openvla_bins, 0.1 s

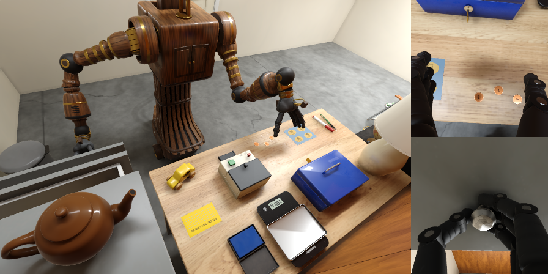R -576 133 937, 41 71 -57, 91 -25 34, 19, tips 0 -17 143, 23 7 142, 0 20 146, -23 10 143. L 378 -37 899, 18 93 30, -88 30 -38, 126, tips 0 76 145, 23 -74 147, 0 -74 147, -23 -74 147. Camera 916, 11 -66 -75

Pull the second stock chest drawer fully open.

128 127 129 128 128 128 8 128 128 128 128 128 128 128 128 128 128 128 128 128 127 128 128 128 128 255 128 128 128 128 128 128 128 128 128 128 128 128
